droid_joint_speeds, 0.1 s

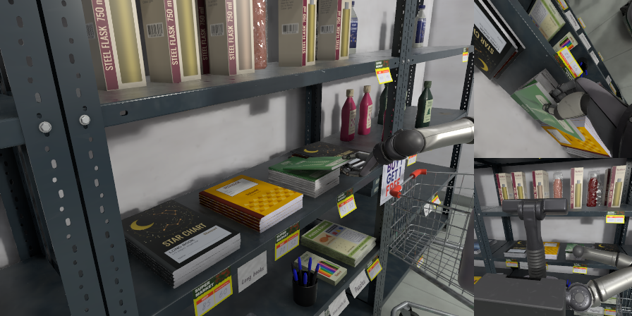R joints 140 70 56 139 58 68 77, 491 -176 107, 100 0 4, 4 0 -100, 3, tips 13 35 104, 18 50 104, 3 51 104, -11 49 102. Torso joints 594. Base. Camera 29 730 459, 68 -66 -32, -70 -71 -5

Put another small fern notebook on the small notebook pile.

[0.00, -0.02, 0.00, -0.01, 0.04, 0.01, -0.01, 1.00, 0.004, -0.045, 0.026, 0.000, 0.029, 0.020, -0.004, 0.012, 0.007, -0.006, 0.009, 0.007, 0.000, 0.000, 0.000, 0.00]
